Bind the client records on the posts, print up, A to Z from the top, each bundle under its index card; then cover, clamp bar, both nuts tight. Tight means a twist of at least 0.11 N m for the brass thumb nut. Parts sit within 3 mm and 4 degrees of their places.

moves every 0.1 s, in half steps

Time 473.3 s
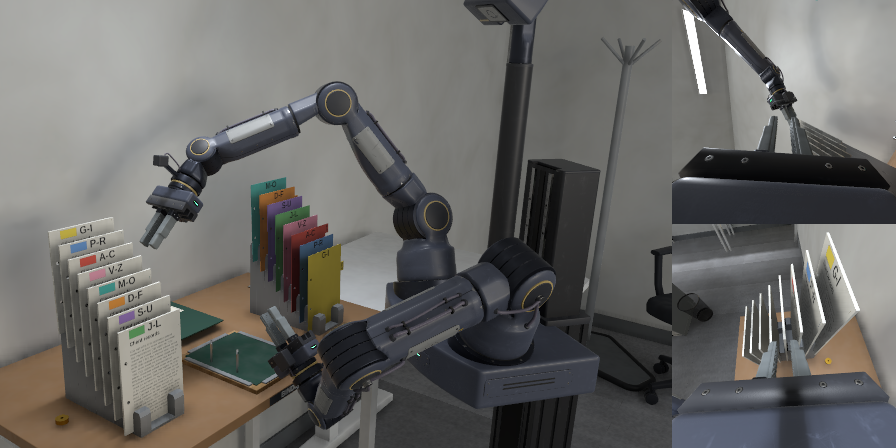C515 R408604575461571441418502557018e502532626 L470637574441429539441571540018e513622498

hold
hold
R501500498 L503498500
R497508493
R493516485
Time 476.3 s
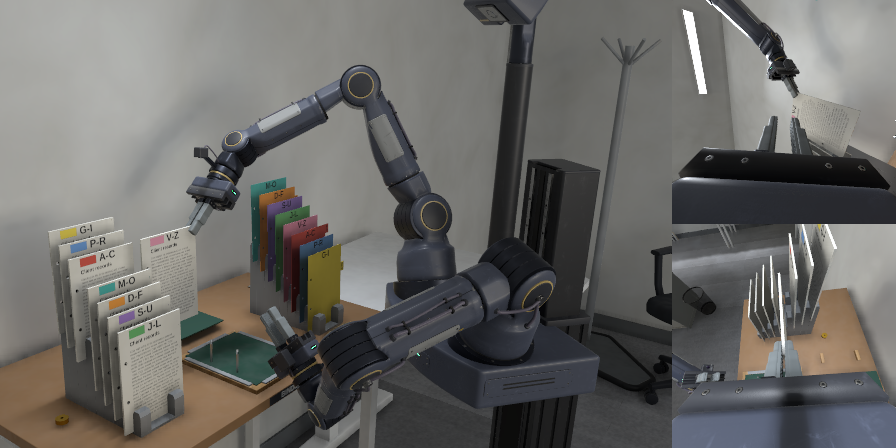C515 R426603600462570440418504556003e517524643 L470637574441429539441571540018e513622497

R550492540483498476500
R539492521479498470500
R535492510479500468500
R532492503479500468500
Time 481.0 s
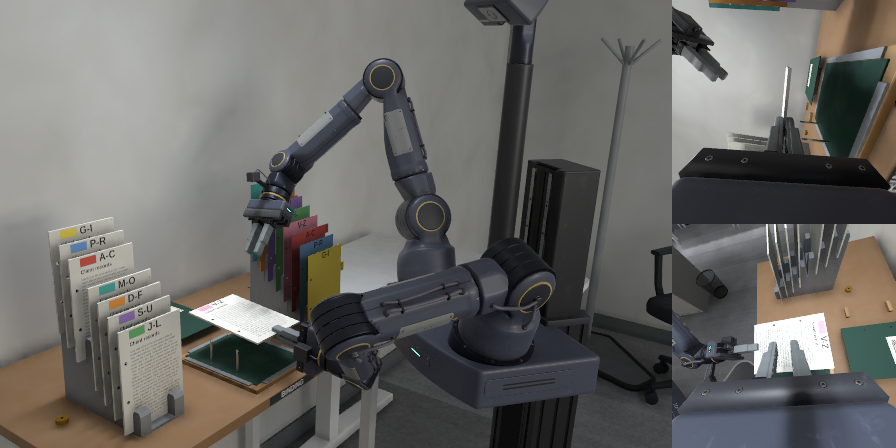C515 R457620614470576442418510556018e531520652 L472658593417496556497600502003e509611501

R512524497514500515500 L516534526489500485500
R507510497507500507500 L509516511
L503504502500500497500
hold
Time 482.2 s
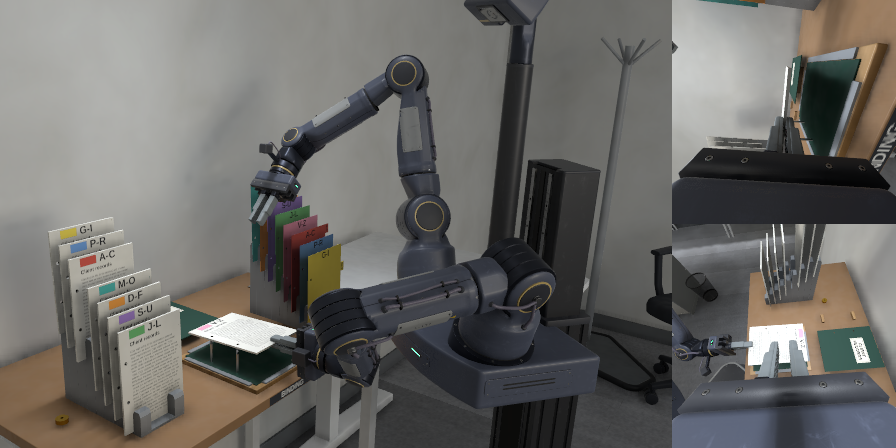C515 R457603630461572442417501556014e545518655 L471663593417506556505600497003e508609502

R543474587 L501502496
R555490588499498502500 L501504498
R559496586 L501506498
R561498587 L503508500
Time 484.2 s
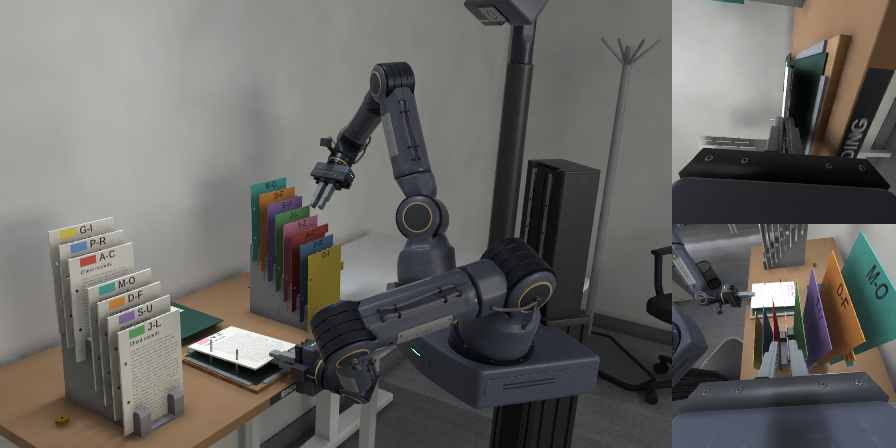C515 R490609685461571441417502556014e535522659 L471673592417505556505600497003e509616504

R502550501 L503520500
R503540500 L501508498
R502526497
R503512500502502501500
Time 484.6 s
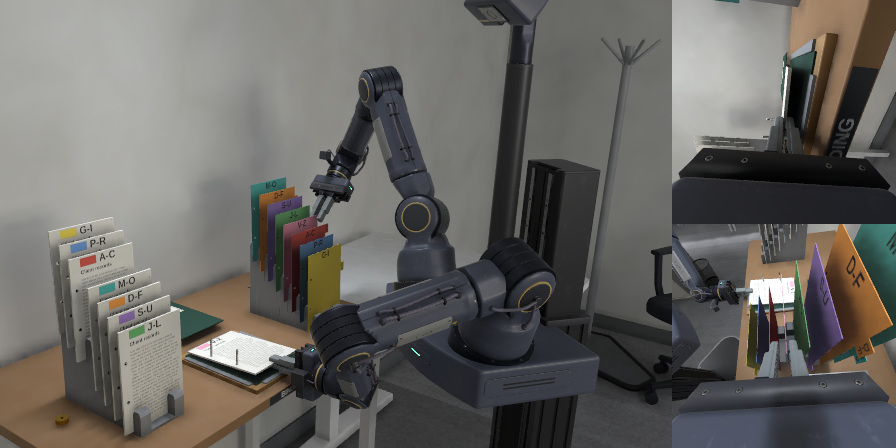C515 R490617685461571441417501556014e529525662 L471675592417506556505600497003e509618504

hold
hold
R502498497500500500486 L503498500500500500515
L503498500500500500506
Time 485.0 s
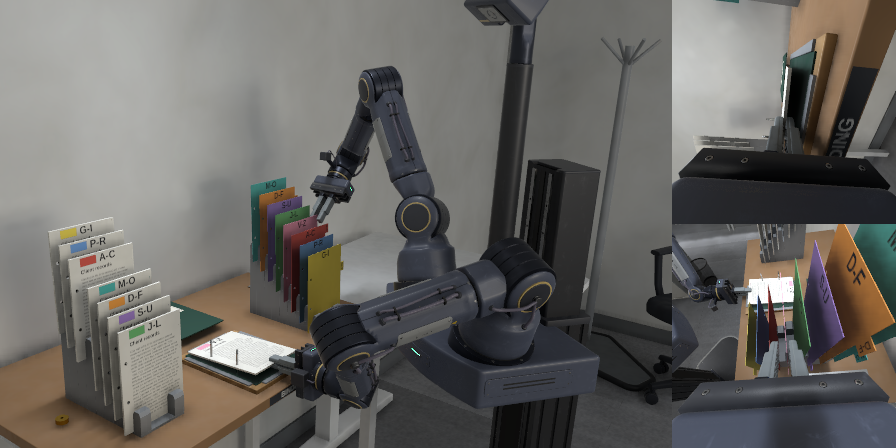C515 R490617685461571441417501556014e529525662 L471675592417506556505600497003e509618504

hold
R503498500
hold
hold
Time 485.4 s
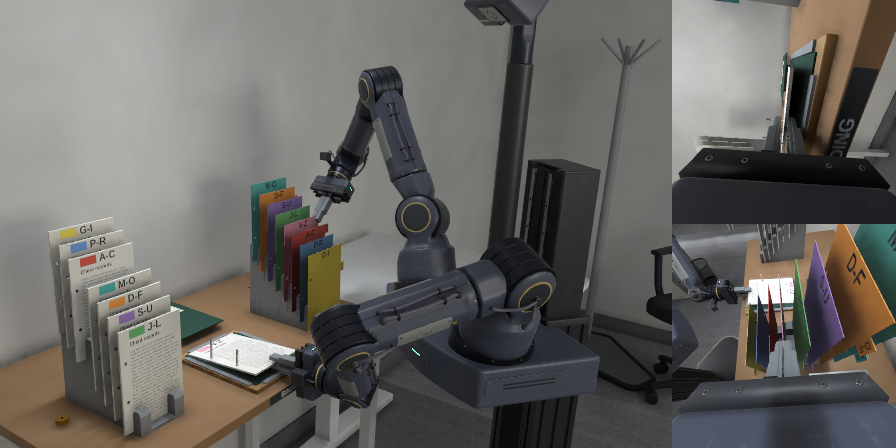C515 R490617685461571441417501556000e529525662 L471675592417506556505600497009e509618504

R501496498 L504498498
R503482500 L512496497
R504464498 L522496496
R504448498 L533496494500500503500
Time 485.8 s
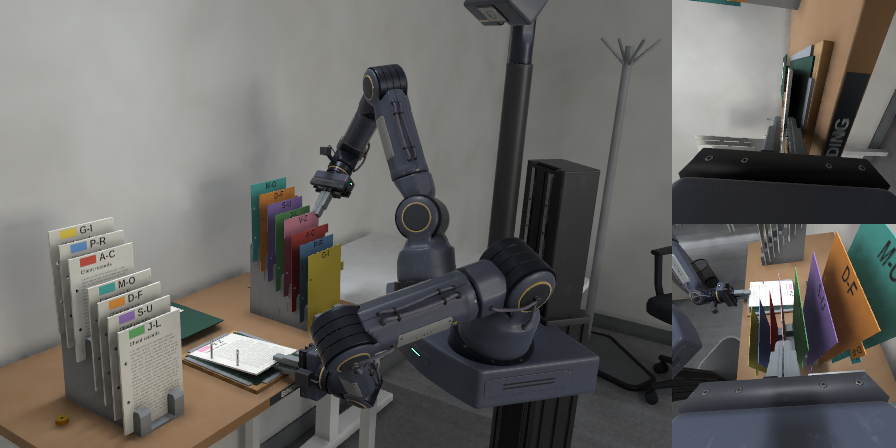C515 R490612685461571441417501556000e531523661 L474675592417506556505600497009e509618504

R501438496 L541490495502500504500
R492434484 L529472494510500514500
R482442467 L513454492517500524510
R465464443 L504446488519500528500
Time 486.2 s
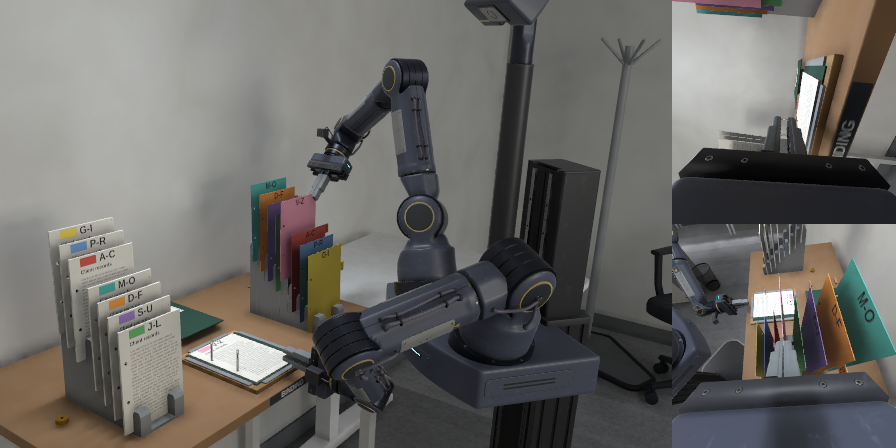C515 R487600680461571441417501556000e543519657 L478668591417491555492600505010e510621503

R450486422 L504444488519500528500
R444498413 L499446487519500528500
R444498413 L496446482521500530500
R443498411 L490444476521500530500
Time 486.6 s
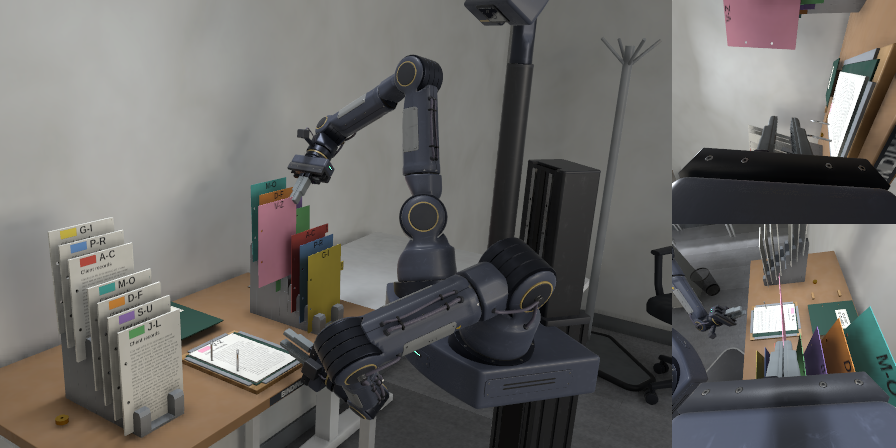C515 R474600662461571441417501556000e551518655 L478657587422466552472594519019e511622502

R443498411 L488444472521500530500
R445498409 L483444466521500530500
R447498413 L481446462519500528500
R448498411498500499500 L480446459519500528500
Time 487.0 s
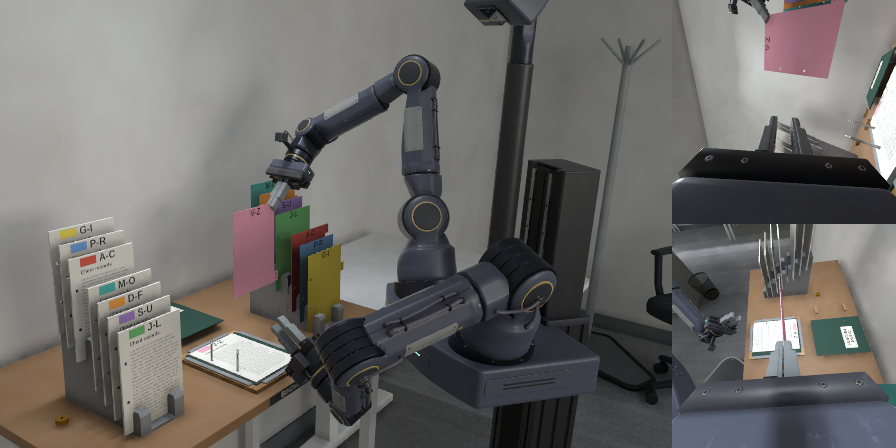C515 R462600643461571441417501556000e550518656 L473645580432443546453582532019e512622499

R449498410495500494500 L479448458519500528500
R454498416489500485500 L483460466515500523500
R463498424482500477500 L487472476510500517500
R474496440480500473500 L497484488
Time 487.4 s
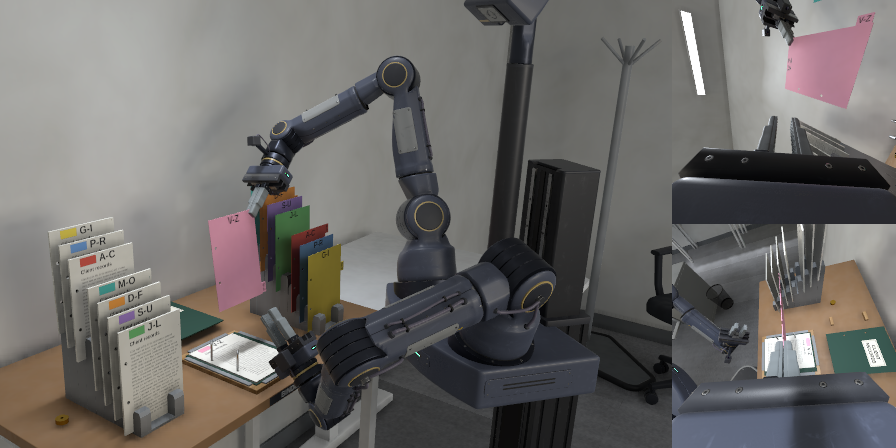C515 R453600625471570434419518555000e539519654 L470637574442430540442571539019e512621498

R484496454479500470500
R489496460479500470500 L503498500502500501500
R490496463479500470500
R488496465479500470500
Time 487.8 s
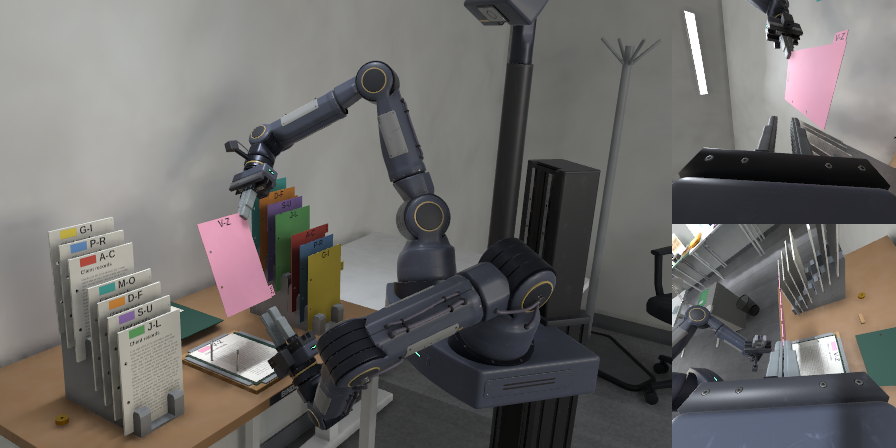C515 R449599617486564424426544550000e526522652 L470637574442429540441570540019e512621498

R488494465479500470500e441520483
R490494466478500472500
R490494466478500472500
R491496474483500478500
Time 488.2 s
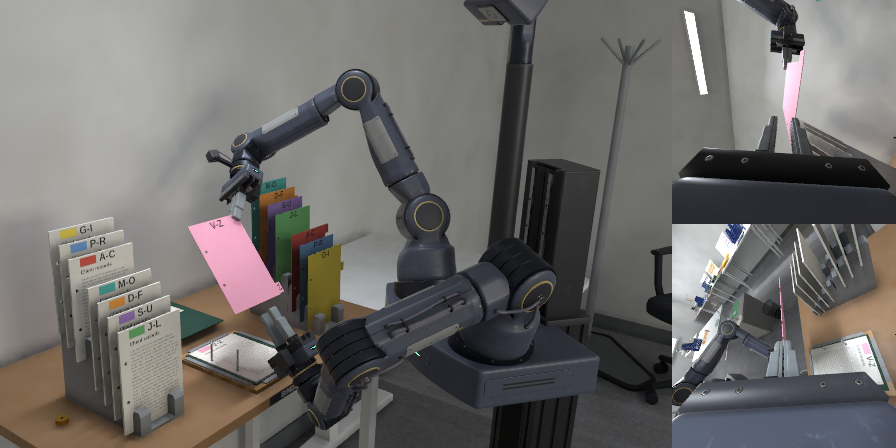C515 R447598610498554416436564543000e515526649 L470637574442429540441570540019e513621498

R494496481489500485500
R500496490494500491500
hold
hold
hold
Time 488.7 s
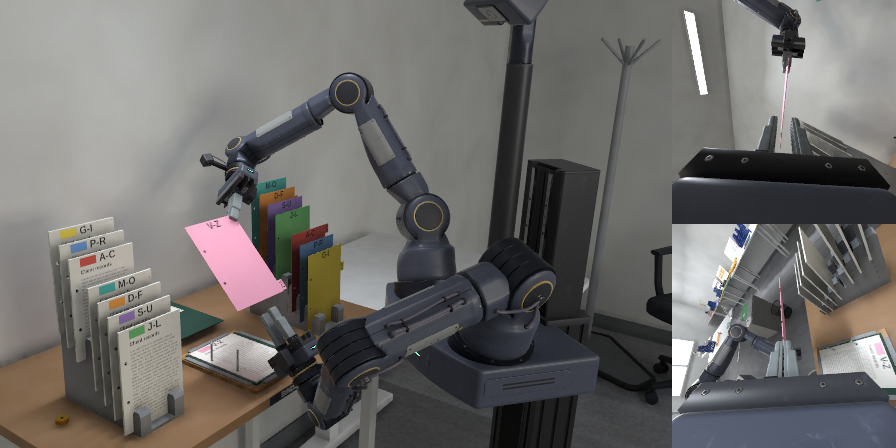C515 R446598608502550413442571539000e511528648 L470637574442429540441570540019e513621498

R501500498 L496490502
L489480509
L482472514
L481468516
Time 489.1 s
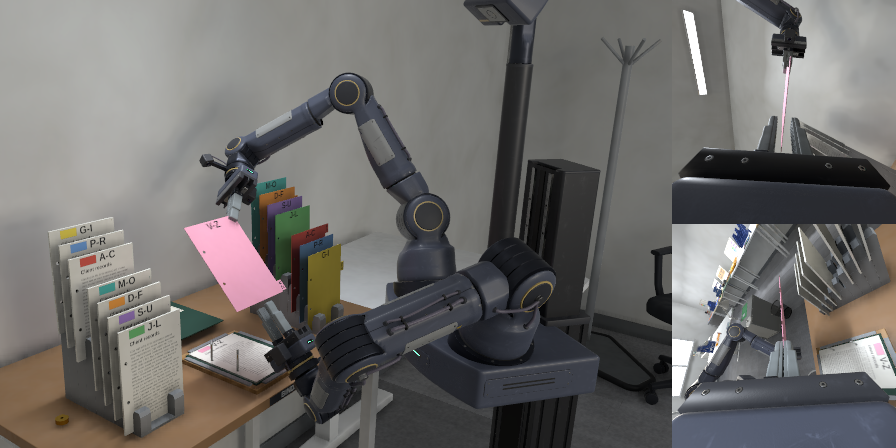C515 R446598608502550413442571539000e511529648 L467634575442429540441570540019e512619499

L485474514500500497500
L490480507
L496490502
L500496500
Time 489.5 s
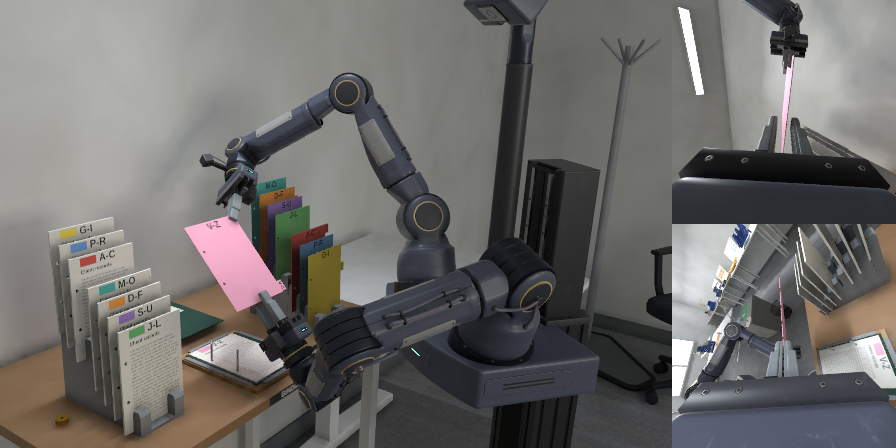C515 R446598608502550413442571539000e511529648 L464630578441430540442571540019e511616499

hold
L503498500500500500482
hold
hold
hold
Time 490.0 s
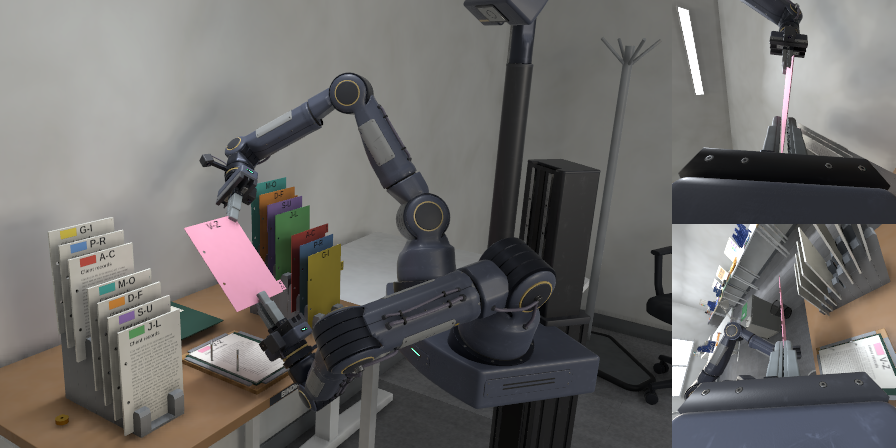C515 R446598608502550413442571539000e511529648 L464630578441430540442571540002e511616499

hold
R503498500
R503498500500500500514
hold
hold
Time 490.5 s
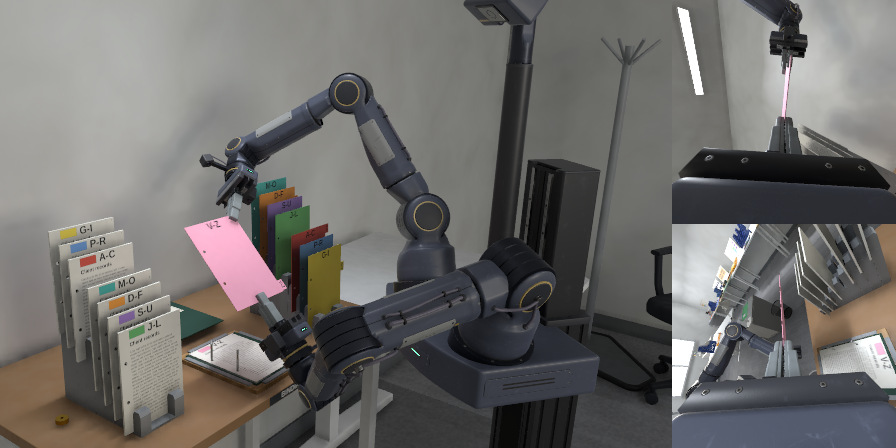C515 R446598608502550413442571539009e511529648 L464630578441430540442571539000e511616499

hold
R504494505502500501500 L504502498
R503478537 L513516495497500498500
R505466565504500505500 L523532495494500491500
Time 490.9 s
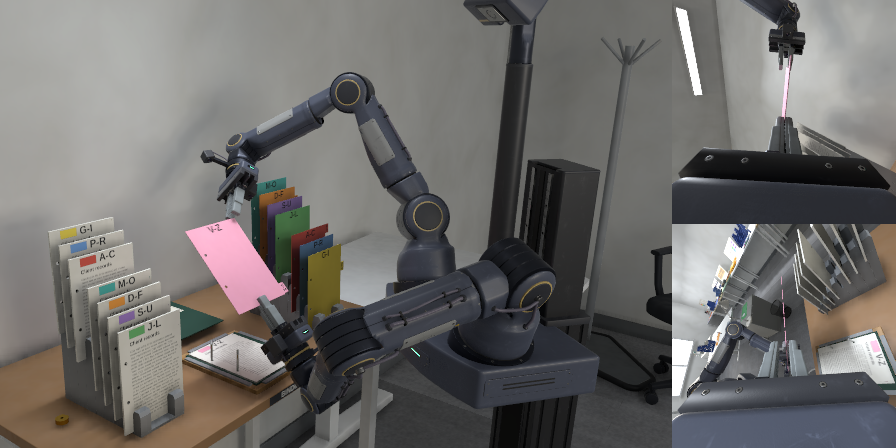C515 R446596611502550413442571540014e512528649 L465631577440431540443572539000e511617499

R513488551514500515500 L521538505487500481500
R520524514523498523500 L514536518481500474500e498484496
R524542490526496526500 L509534521479500470500
R524548487527496527500 L509536526479500468500
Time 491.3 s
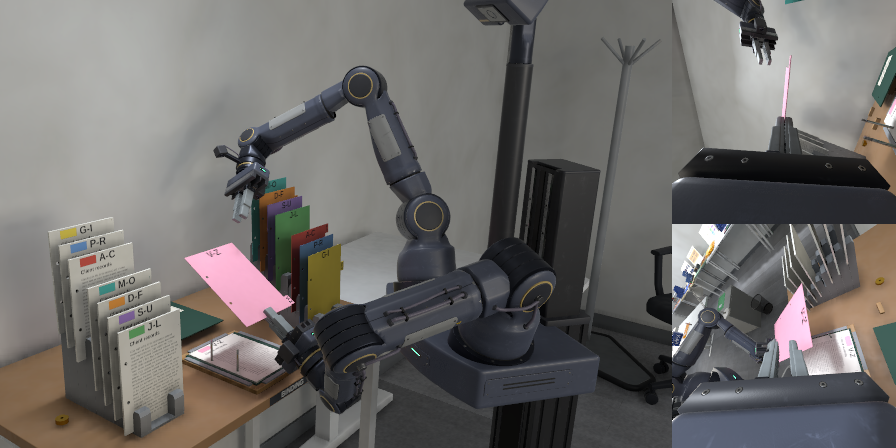C515 R449601617494563423430553549014e519525650 L468641581428451549459587528000e511615497

R524546487526498529500 L509536526478500469500
R524546487526498529500 L512540528478500469500
R523544489527498527500 L514542529478500469500
R523544489527498527500 L514548535479500468500
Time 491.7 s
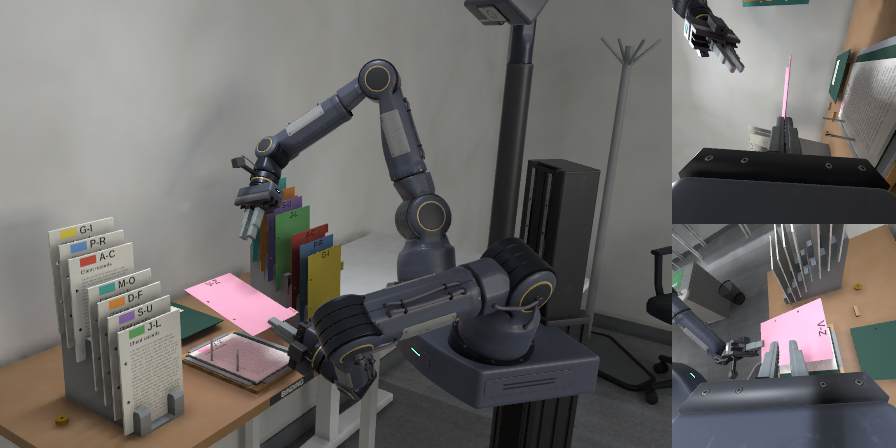C515 R454611614480574436421526555014e528521650 L470650587419478554482598512000e510611498

R521542491527496527500 L517556539480500469500
R521542491526496526500 L521560542479500470500
R519534491521498522500 L519552538483502476500
R513522495514500515500 L515538528488500482500
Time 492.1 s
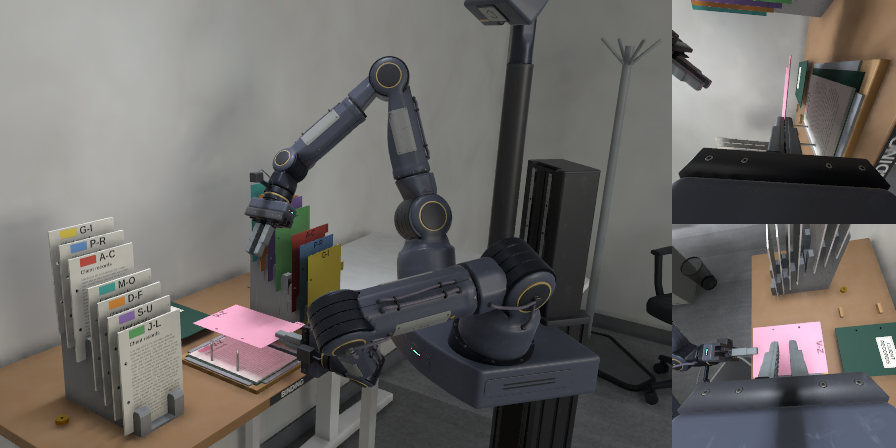C515 R457619613469579448417504556014e533519651 L474661595417500556500600500000e508611504

R507510497507500507500 L508518513494500491500
hold
L501498498
hold
R501498496500500500504 L501498498
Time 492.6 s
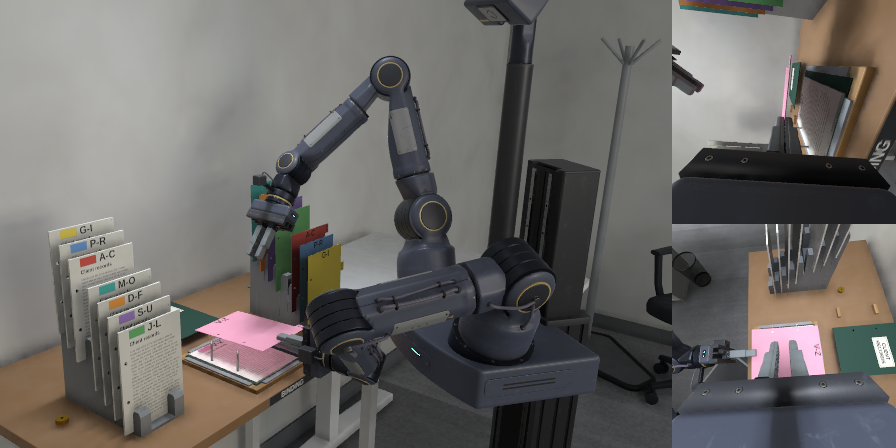C515 R458620612466580450417500556014e534519651 L474663597417505556504600497000e507611506

R487498476 L497498493
R470498452497500500500 L492500487
R456498431495500504500 L490500483
R446498417494500505500 L492500484
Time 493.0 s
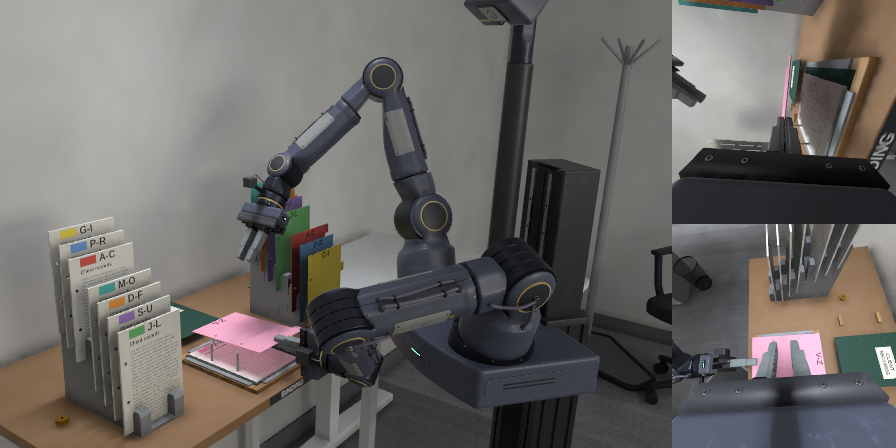C515 R452620604466578448417500556018e527520648 L473664595417505556504600497000e507610504

R442498409494500505500 L492500487
R440498408493500503500 L495500489500498500500
R442498409492502504500 L497500493
R442496409494502505500 L500502497
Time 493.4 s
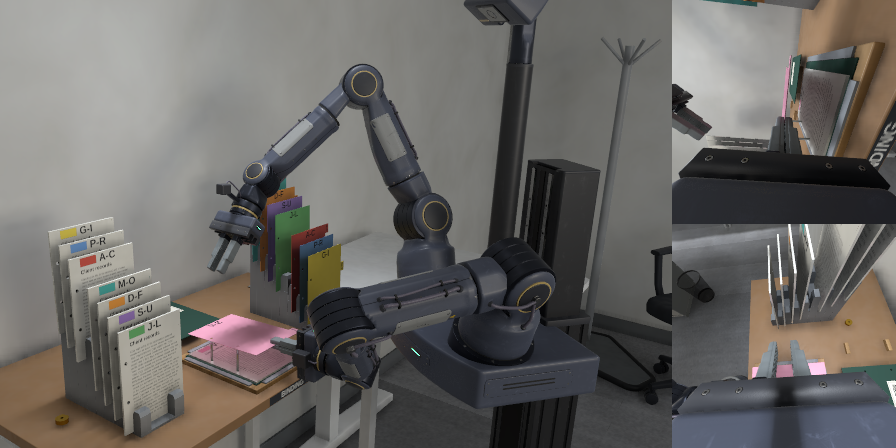C515 R440620587464576445417501556018e515524639 L471664593417505555504600497000e508609503

R442496409494500505500 L501506498
R443498415492500504500 L503508500
R454498430 L503508500
R469496454498500503500 L503508500
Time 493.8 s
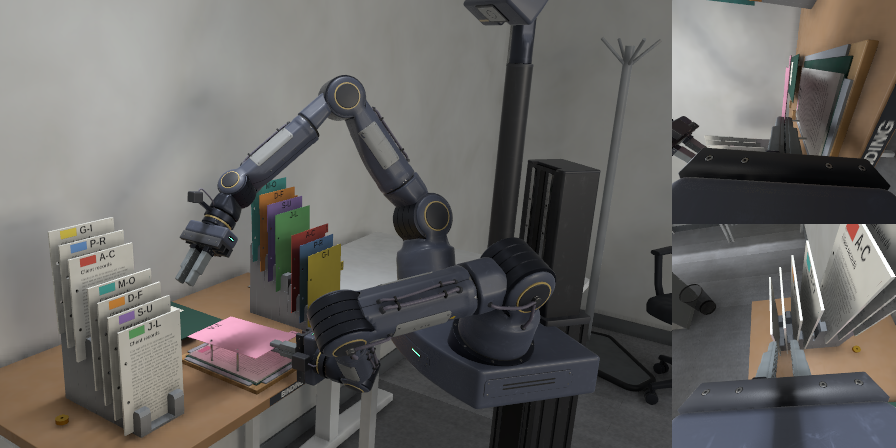C515 R427621566462572442417502556018e505530628 L471666592417505556504600497000e508611503

R487496476498500503500 L503506500
R497498493 L502504501
hold
hold
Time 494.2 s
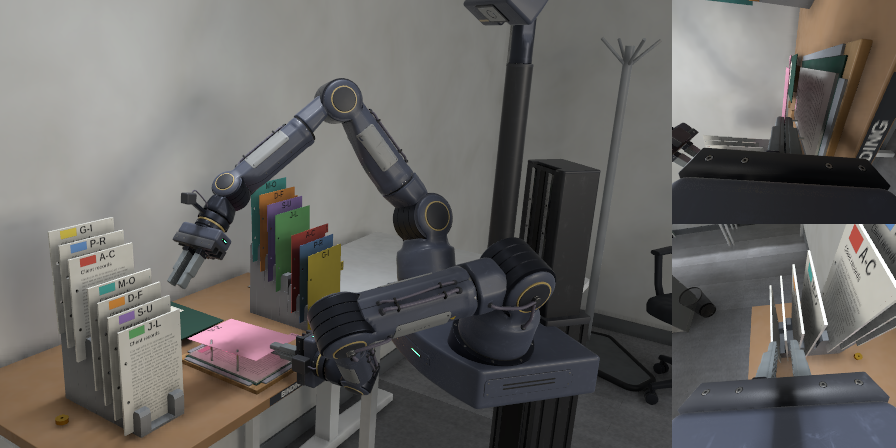C515 R425620563461571441417502556018e503531626 L471667592417505555504600497000e508612503

hold
R497506493 L503508500
R492518484 L503520500
R487528476 L501530498
R487530474 L501534498
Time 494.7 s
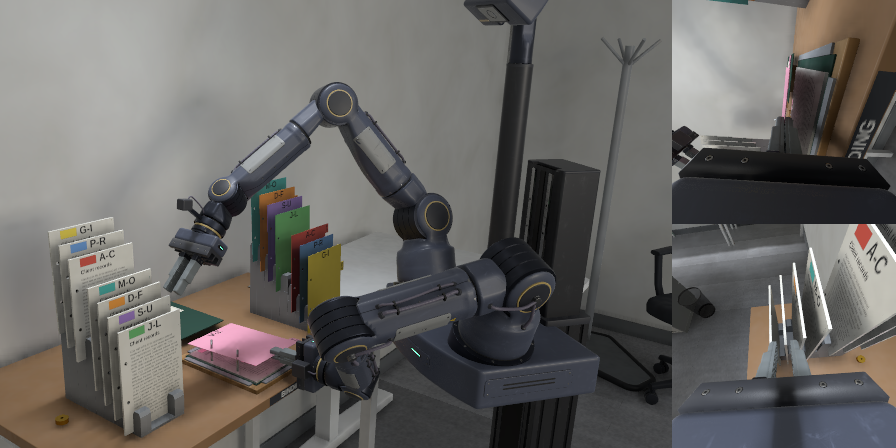C515 R423624560461571441417502556018e500534624 L471671592417505555504600497000e508614504

R489526477 L503530500
R493516485 L503520500
R497506493
R501502498
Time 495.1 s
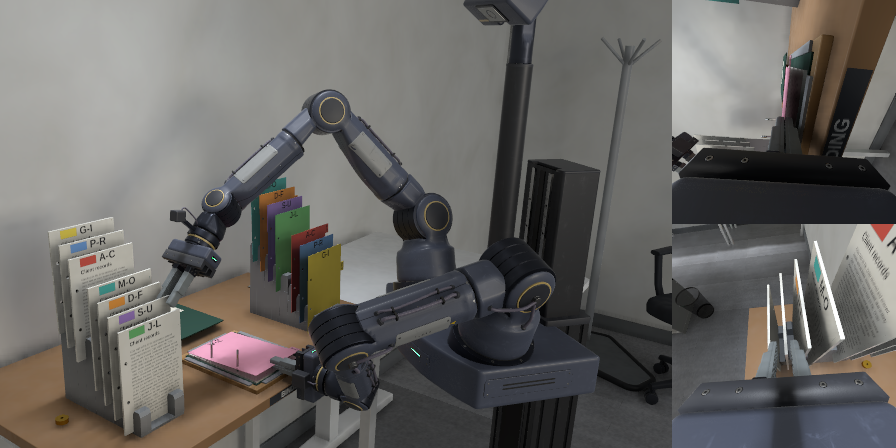C515 R420628557461571441417501556018e497537621 L471676592417505555504600497000e509618506

L500498500
R503498500500500500482 L500498500500500500514
L500498500500500500507
hold
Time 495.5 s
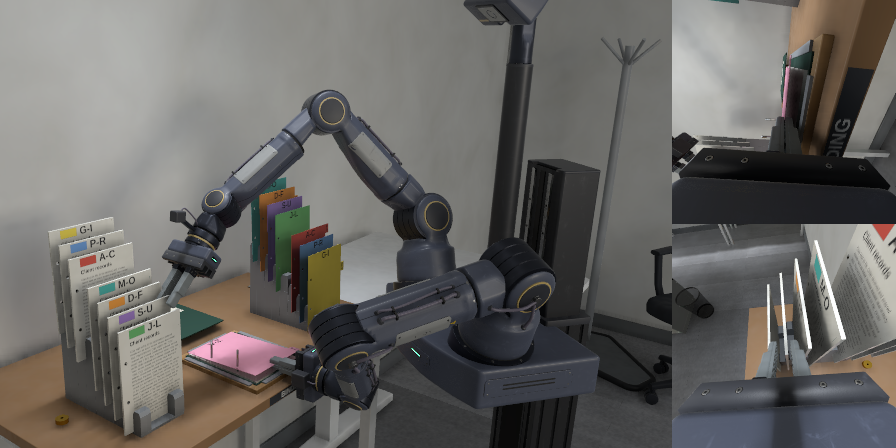C515 R420628556461571441417502556018e497537621 L471676592417505556504600497007e509618506

L503498500
hold
hold
R503496500 L503500500
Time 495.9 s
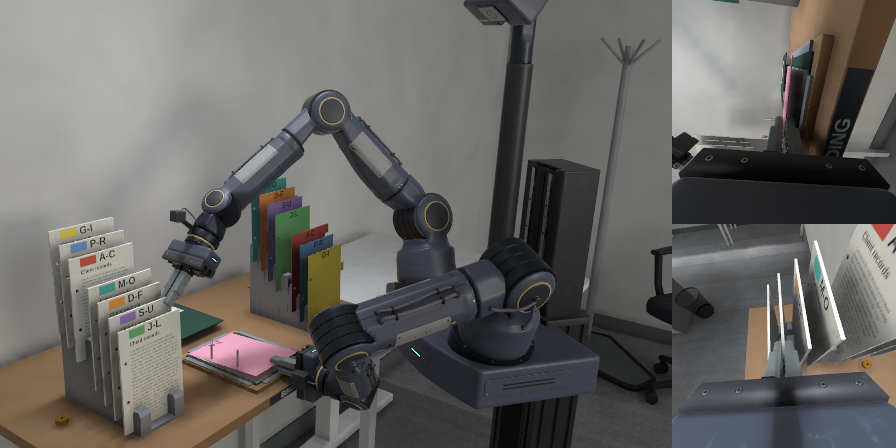C515 R420628556461571441417502556003e497537621 L471676592417505555504600497004e509618506

R503482500 L511498498
R505466503 L522496496
R516452519 L534494497
R531448542 L540490496502500504500
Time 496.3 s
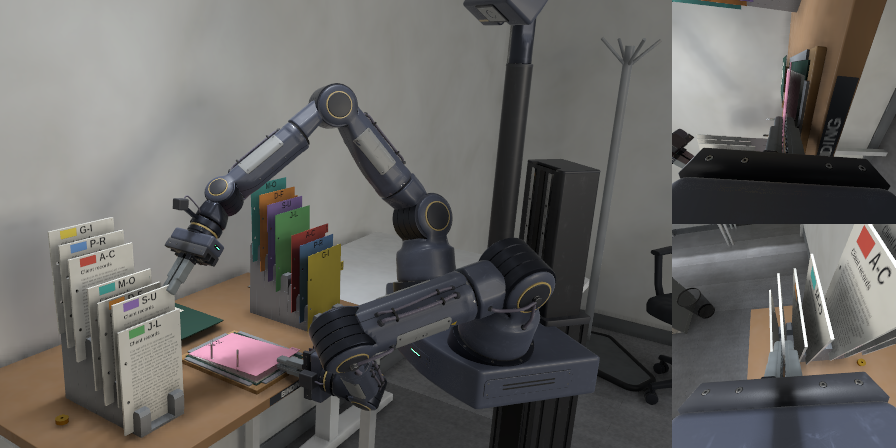C515 R422621559461571441417501556003e501534622 L476675592417505556504600497004e509619505

R546456563499500502500 L528472495510500514500
R556470579 L515454493515500523514
R561478587 L506446492519500528500
R560478585 L501444488519500528500
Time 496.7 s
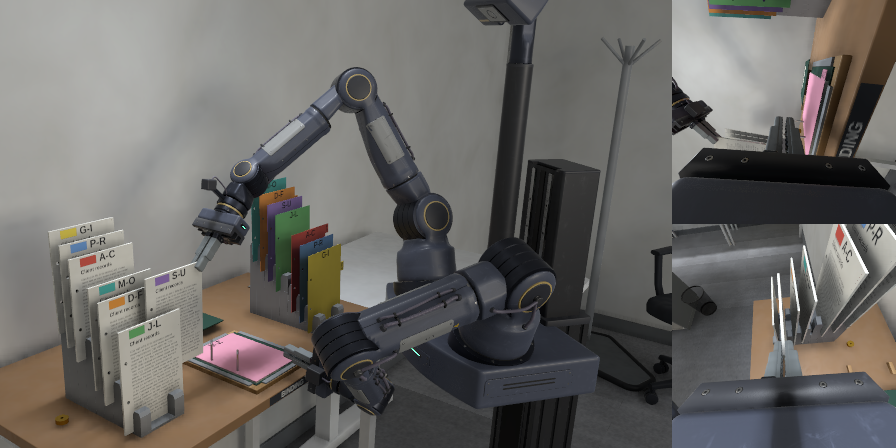C515 R434615577461570441417501556003e512526635 L479666590418485555487599509004e510621504

R562476586500500497500 L497442483521500530500
R558476583496500495500 L494442481521500530500
R544476573490500486500 L492444477519500528500
R529474560483500476500 L488444472518500530500
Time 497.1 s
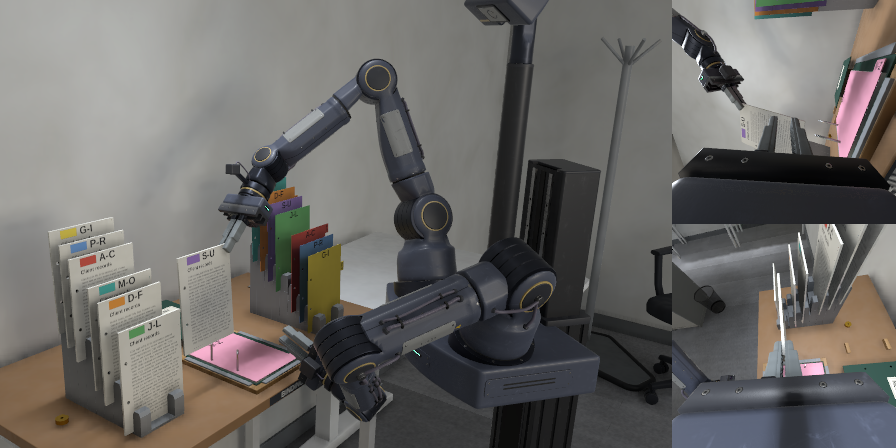C515 R444610593466570437418510556003e524521646 L477654586424460551467592522018e511622502

R514476542479500470500 L483446466521500530500
R505478531479500470500 L480446463521500530500
R504478525478500469500 L477444459519500528500
R504478522479500470500 L479448460517500527500
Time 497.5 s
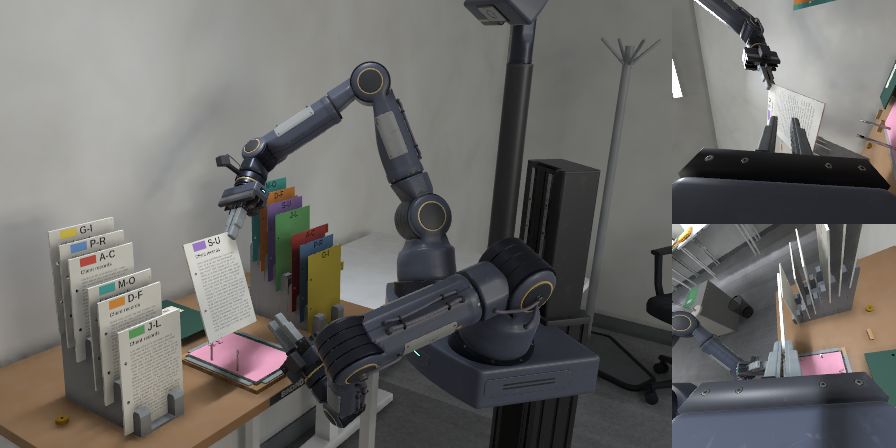C515 R446605600482565426423538552003e522522647 L472642578435438544449578535018e512621500

R503476524479500470500 L484458467515500523500
R503476524479500470500 L489470477511500515500e508508489
R504476525479500470500 L494484488e508508489
R503478524479500470500
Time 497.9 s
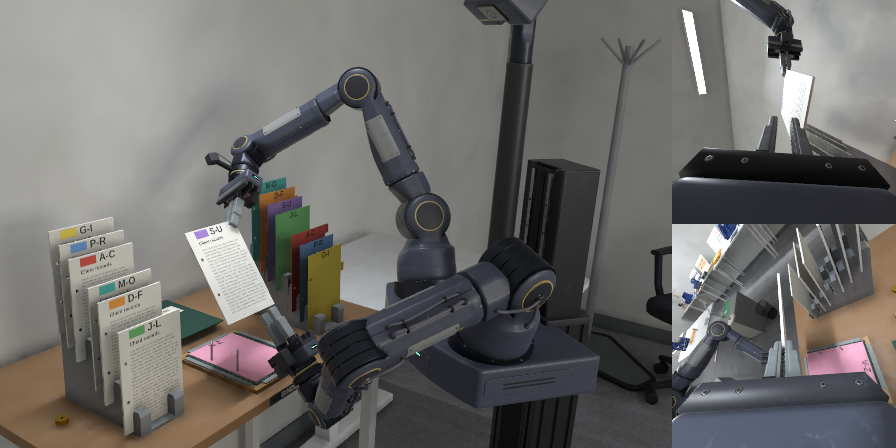C515 R446600606496556417435561544003e516526648 L470637574441429540442571540018e513621498

R502482518482500477500
R502486511488500486500 L503498500
R505490503495500494500
hold
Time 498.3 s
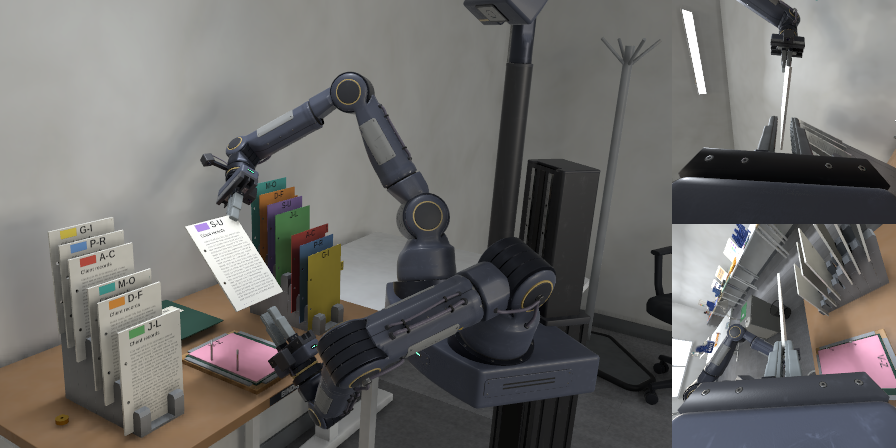C515 R446598608501550413441570540003e512528649 L470637574441430540442571539018e513621498

R503498500498500499500
hold
hold
L497490505
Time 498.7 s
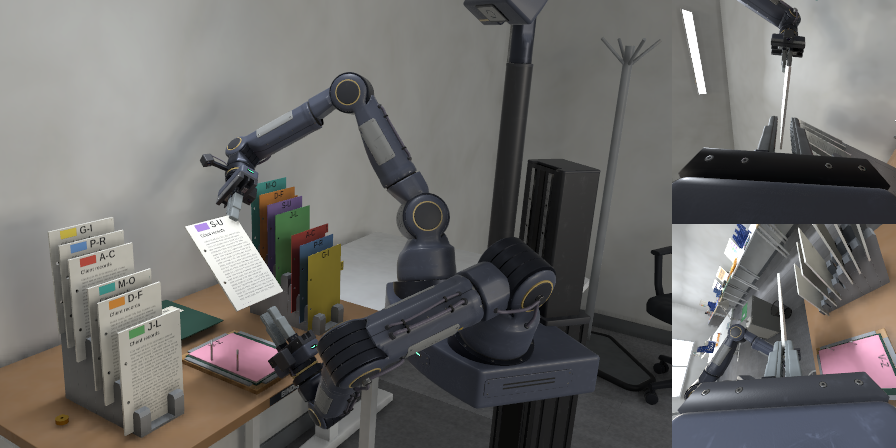C515 R446598608502550413442571539003e512528649 L470637574441430540442571539018e513621498

L489482509
L482474514499500502500
L480472515
L484474513
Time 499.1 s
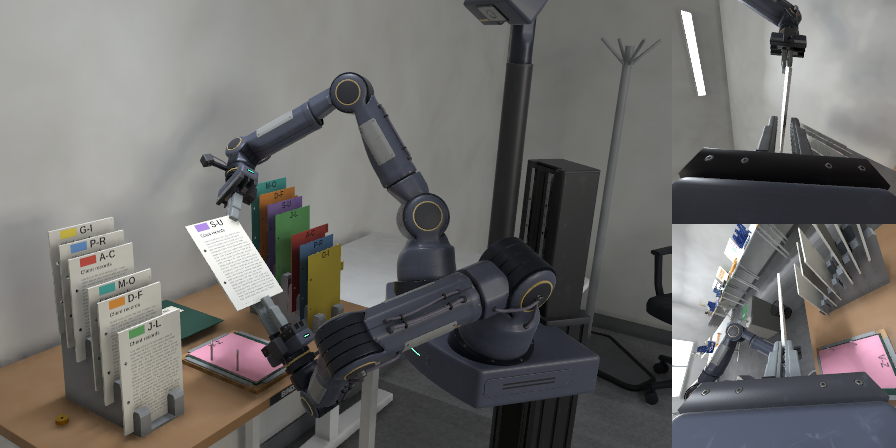C515 R446598608502550413442571539003e512528649 L466632576442429540441571539018e511618499

L489482509
L495490504
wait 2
L503498500500500500482
hold
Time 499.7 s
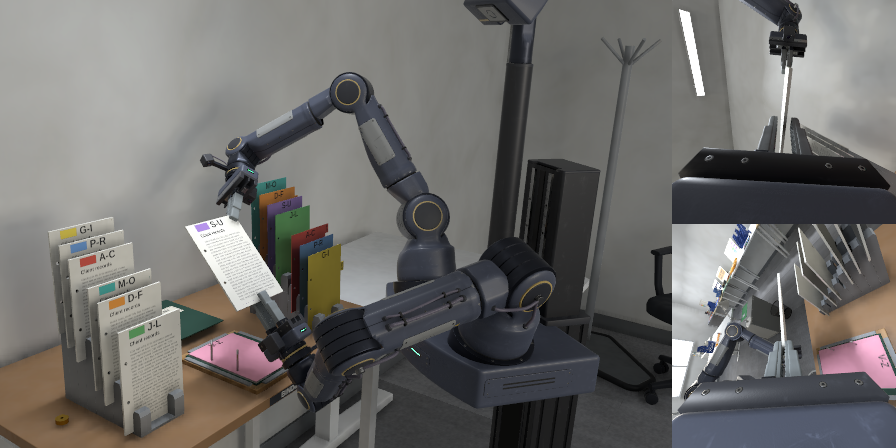C515 R446598608502550413442571539003e512528649 L464630578441429540441571539018e511617499

hold
hold
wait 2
R504498498500500500515
hold
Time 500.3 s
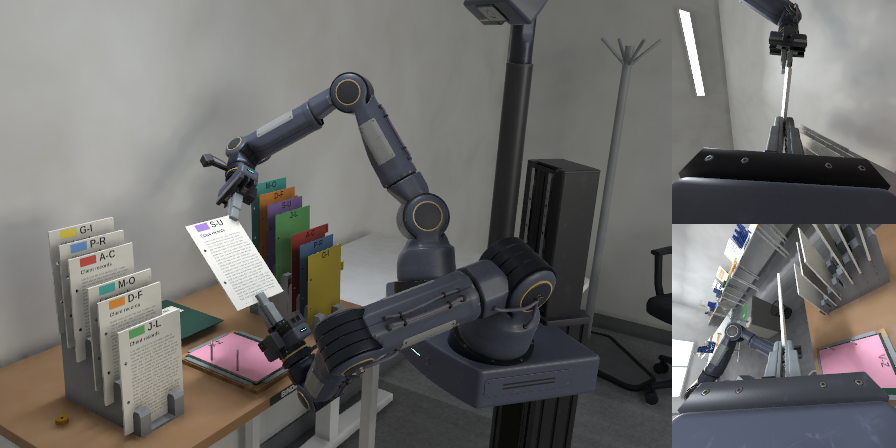C515 R446598608502550413442571539003e512528649 L464630578441430540441571539003e511617500

hold
hold
hold
hold
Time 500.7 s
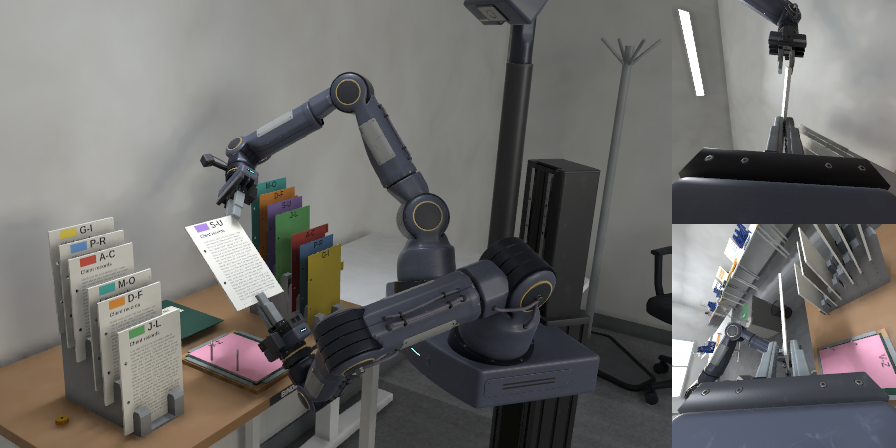C515 R446598608502550413442571539018e512528649 L464630578441430540442571539003e511617499

R500488520502500501500 L508506496498500499500
R501468557503500502500 L520524492496500495500
R509476563507500510500 L523536499492500487500
R518512533516498519500 L518538513485500477500
